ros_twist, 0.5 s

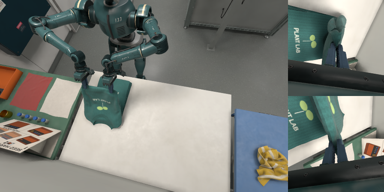R 539 -96 1054, 51 1 -86, 86 0 51, 7. L 536 87 1055, 51 0 -86, 86 -1 51, 5. Base. Camera 829 423 1886, -33 -13 -93, -21 98 -6

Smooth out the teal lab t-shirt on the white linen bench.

right_twist: {linear: {x: -0.072, y: 0.001, z: -0.055}, angular: {x: -0.01, y: 0.01, z: 0.00}}
right_gripper: {position: 0.005}
left_twist: {linear: {x: -0.070, y: 0.000, z: -0.055}, angular: {x: 0.00, y: 0.00, z: 0.00}}
left_gripper: {position: 0.000}
cmd_vel: {linear: {x: 0.000, y: 0.000}, angular: {z: 0.000}}
